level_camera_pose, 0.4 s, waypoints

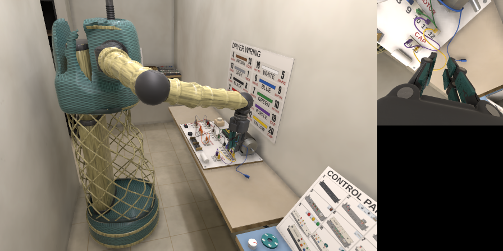R 249 607 1006, -7 100 -7, 72 0 -69, 26. Base. Camera 1589, 2 45 90, 100 -3 0
R562652502493600493572500431026 B500500500

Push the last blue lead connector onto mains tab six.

R567653493492600499518500402026
